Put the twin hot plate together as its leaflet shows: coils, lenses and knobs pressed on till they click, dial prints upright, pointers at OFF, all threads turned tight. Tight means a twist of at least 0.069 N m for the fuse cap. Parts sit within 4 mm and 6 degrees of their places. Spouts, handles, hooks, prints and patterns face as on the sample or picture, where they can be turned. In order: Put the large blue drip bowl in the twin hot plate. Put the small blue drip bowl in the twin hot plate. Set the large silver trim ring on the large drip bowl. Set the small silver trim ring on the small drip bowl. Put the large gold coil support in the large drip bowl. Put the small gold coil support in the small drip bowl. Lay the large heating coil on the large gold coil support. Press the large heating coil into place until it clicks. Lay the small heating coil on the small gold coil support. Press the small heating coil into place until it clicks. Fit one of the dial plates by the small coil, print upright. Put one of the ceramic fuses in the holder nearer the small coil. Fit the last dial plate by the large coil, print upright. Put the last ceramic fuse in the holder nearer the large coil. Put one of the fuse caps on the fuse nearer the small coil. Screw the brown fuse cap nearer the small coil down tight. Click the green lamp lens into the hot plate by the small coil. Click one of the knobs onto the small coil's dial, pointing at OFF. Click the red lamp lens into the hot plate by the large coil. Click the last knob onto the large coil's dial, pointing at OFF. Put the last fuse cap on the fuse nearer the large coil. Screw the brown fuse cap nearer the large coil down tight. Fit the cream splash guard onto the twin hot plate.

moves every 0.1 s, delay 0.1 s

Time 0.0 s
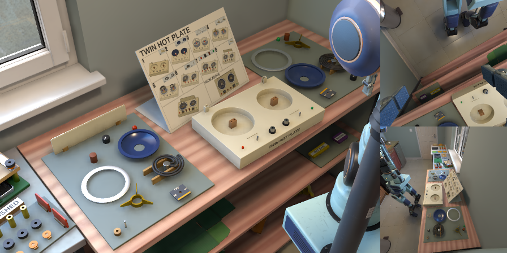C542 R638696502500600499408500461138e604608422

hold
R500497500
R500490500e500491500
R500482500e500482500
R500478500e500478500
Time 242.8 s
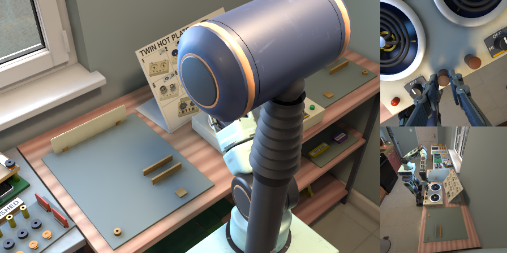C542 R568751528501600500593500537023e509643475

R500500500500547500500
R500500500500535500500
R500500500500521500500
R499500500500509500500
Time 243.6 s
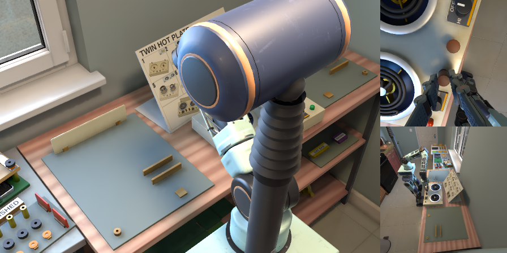C542 R568751528501600499592499461023e505649476

R500500500500500500500
hold
R500500500500498500500
R500500500500490500500
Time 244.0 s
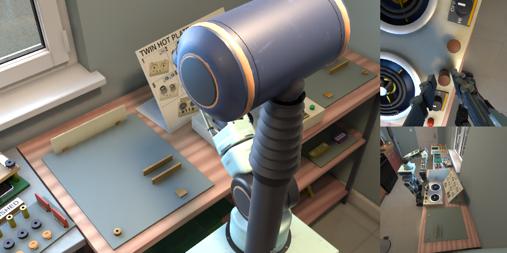C542 R568751528500600499592499461033e505649476

R500500500500479500500
R501500499500465500500e505493498
R501500500500453500500
R500500500500446500500
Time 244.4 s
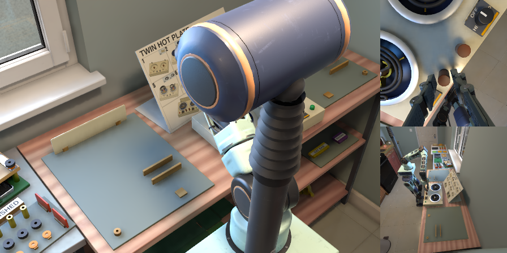C542 R568751528500600499600500500033e507647476

R500500500500445500500
R500500500500444500500e511486496
R500500500500443500500
R500500500500444500500
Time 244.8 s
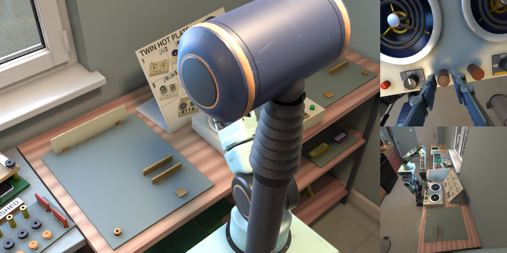C542 R568751528500600499567500574033e512641474

R500499500500445500500
R500499500500445500500e514488496
R500500500500444500500
R500500500500444500500
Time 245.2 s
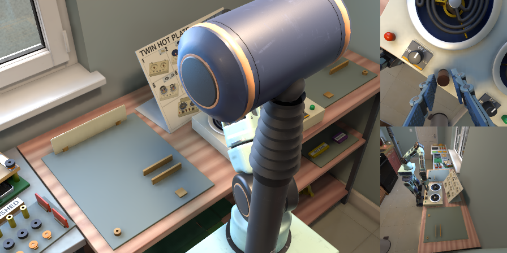C542 R568751528501600499491501600033e518635472

R500500500500444500500
R500500500500444500500e517490496
R500500500500444501500
R500500500500444501500
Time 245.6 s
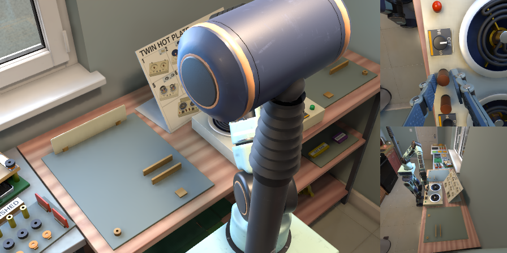C542 R568751528500600500420501560033e526630470

R501500500500445500500
R500499501500444500500e515494496
R499500500500444500500
R500500500500444500500
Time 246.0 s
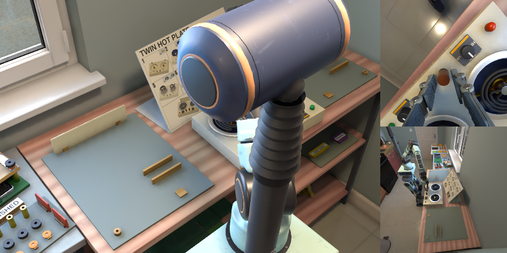C542 R568751528500600499402500480033e533627468

R500500500501444500500
R500500500500444500500
R500500500500444500500
R500500500500444500500
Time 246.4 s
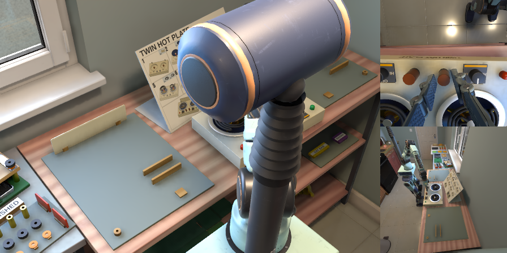C542 R568751528500600499449499414033e541624466

R500500500500444500500
R500500500500446500500e514498497
R500500500500448500500
R500500500500458500500
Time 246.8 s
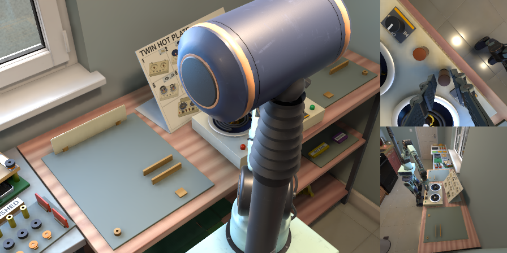C542 R568751528500600499528499404033e549623465

R500500500500472500500
R500499500500485500500
hold
R500500500
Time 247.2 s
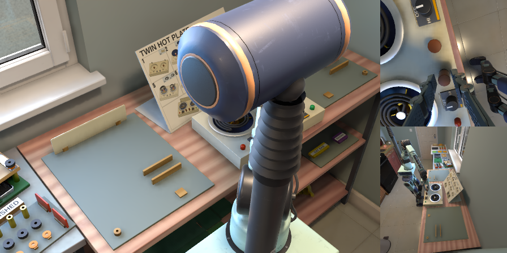C542 R568751528500600499561499420033e552623464

hold
R500500500500500501486
R500500500
hold
hold
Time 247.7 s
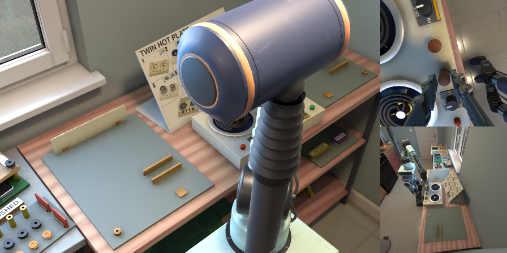C542 R568751528499600499561500420024e553623463

hold
hold
R499500501501502500495
R499500501500510500500
R499500501500521500500
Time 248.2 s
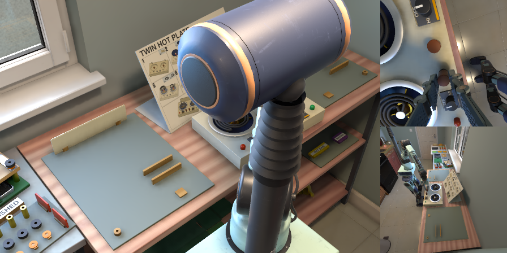C542 R568751528500600499560500420023e553623463

R499500501500536500500
R499500501500548500500
R499500501500554500500
R499501501500555500500e479503505
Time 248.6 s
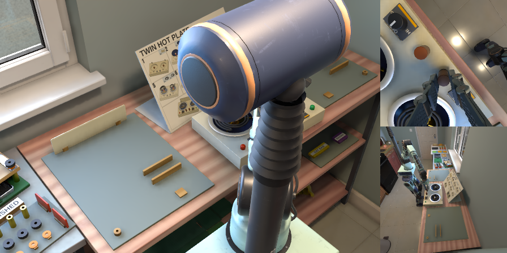C542 R568751528499600499515499401023e549623464

R499501501500557500500
R499501501500557500500
R499501501500557500500
R499501501499557500500
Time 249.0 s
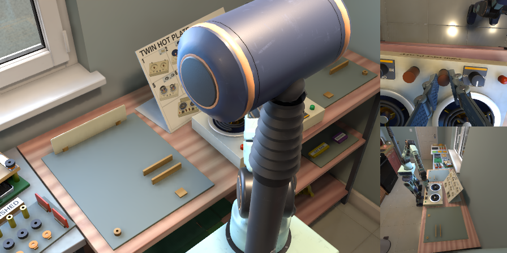C542 R568751528500600500437499422023e541624466

R500501501500556500500
R500501501500557500500
R500501501499557500500e479510506
R500501501500557500500
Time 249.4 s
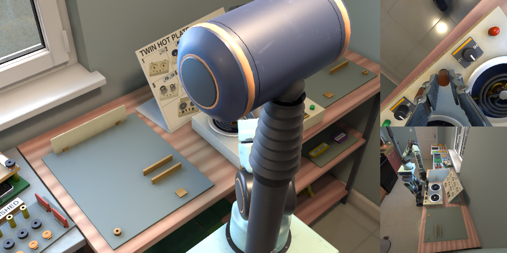C542 R568751528500600500400500494023e533627468

R500501501500556500500
R500501501500557501500
R500501501500556501500
R500501501500556501500e481513506
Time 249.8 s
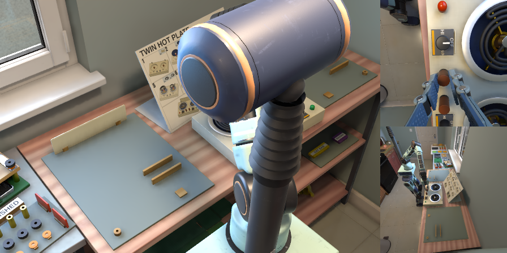C542 R568751528500600500429501571023e525630470

R500500501500556501500
R500500501500557500500
R500500501500557500500
R500500500500557500500
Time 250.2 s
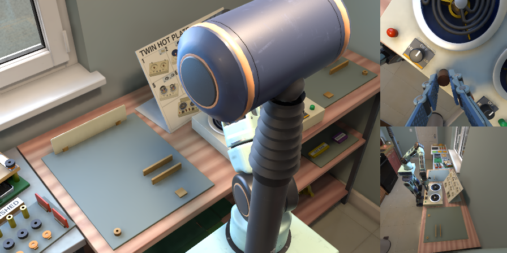C542 R568751528501600499505501600023e517636472

R500500500501556500500
R500500500501555500500e485515504
R500500500500555500500
R500500500500556500500
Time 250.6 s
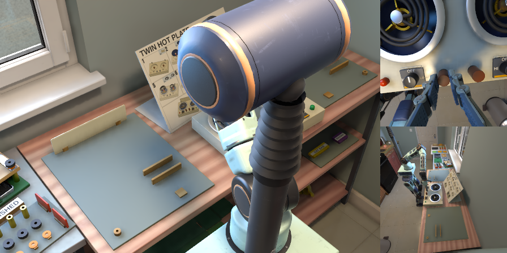C542 R568751528500600499578500563023e511642474

R500500500500555500500
R500500500500553500500e489515503
R500500500500541500500
R500500500500528500500
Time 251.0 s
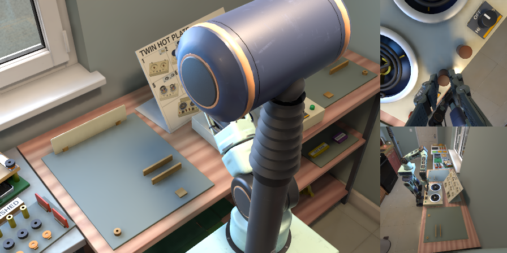C542 R568751528500600499599500487023e506648476

R500500500500515500500
hold
hold
R500500500500500500510
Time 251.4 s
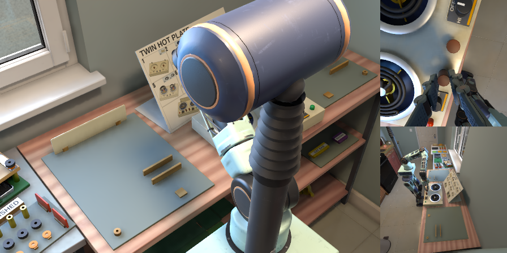C542 R568751528500600499592499461023e505650476

hold
hold
hold
R500500500500498500500
